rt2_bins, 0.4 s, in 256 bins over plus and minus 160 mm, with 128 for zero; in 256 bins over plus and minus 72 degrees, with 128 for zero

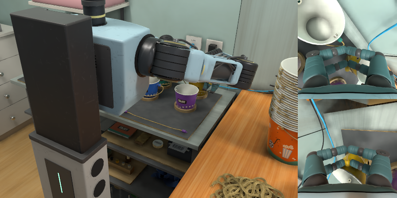R 656 -188 71, 50 9 -86, -86 9 -50, 0, tips 19 -7 109, 19 8 109, -19 12 109, -19 -12 109. L 634 -5 111, 59 -2 -81, 60 -66 45, 0, tips 19 3 109, 19 -8 112, -19 -6 110, -19 7 110. Base. Camera -574 -552 707, 75 44 -50, 51 -86 1

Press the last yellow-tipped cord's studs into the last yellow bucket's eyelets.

0 128 128 128 128 128 128 255 128 128 128 128 127 128 128 128 128 128 129 128 124 128 117 113 133 159 255 128 128 128 128 128 128 128 128 128 128 128 128 128 128 128
